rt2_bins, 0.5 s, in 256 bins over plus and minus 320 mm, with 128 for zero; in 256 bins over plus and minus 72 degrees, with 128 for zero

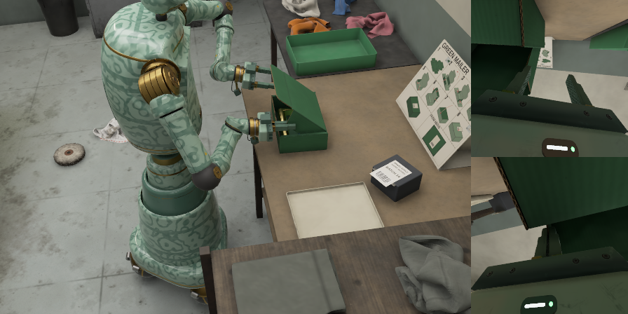R 480 -92 117, 100 1 -4, -1 100 3, 2. L 436 195 130, 98 -8 -19, 12 98 17, 70. Base. Camera 311 -1563 1282, -2 75 -66, 100 -2 -6

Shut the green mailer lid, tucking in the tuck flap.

0 128 128 128 128 128 128 255 145 135 155 164 176 96 58 128 128 128
